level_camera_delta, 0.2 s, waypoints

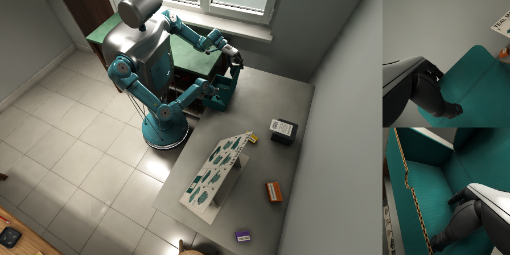R 115 1012 812, 0 100 0, 98 0 19, 67, tips 15 -9 124, 14 103 124, 6 44 73. L 222 768 851, 41 81 -42, -57 59 58, 37, tips 15 -11 125, 15 -83 126, 6 -44 75. Base. Camera 1805, -5 86 51, 100 6 0

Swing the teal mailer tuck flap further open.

R496513498500500500498t500502500i501498501m500500499 L501501499498500499494t500498500i500502500m500500498 B500500500
